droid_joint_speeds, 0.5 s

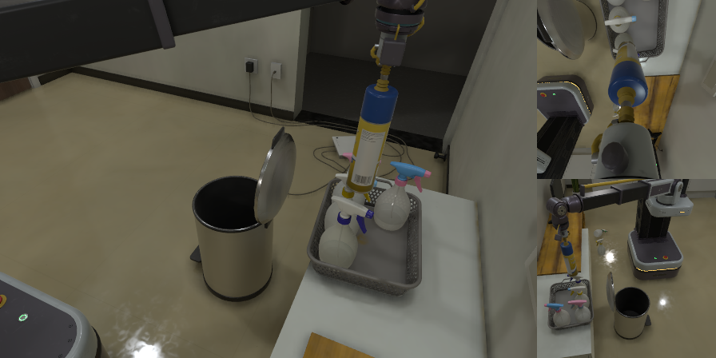R joints 52 98 226 225 0 -98 118, 623 -721 803, 0 0 -100, 17 -98 0, 0. Torso joints 361. Camera 21 -761 1051, 72 30 -62, 39 -92 2

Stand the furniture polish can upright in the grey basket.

[0.03, -0.05, 0.082, 0.083, 0.00, 0.05, 0.05, 1.00, 0.000]
